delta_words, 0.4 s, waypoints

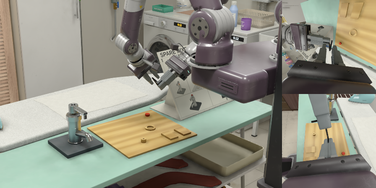R 77 577 1629, -71 63 -31, -56 -25 79, 3. L 45 537 1594, 41 73 54, -72 63 -30, 21. Base. Camera 1621, 0 35 94, 100 0 0

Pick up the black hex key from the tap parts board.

R right 0 close 3 L right 2 down 3 away 1 tipaway 0 close 21 B500500500
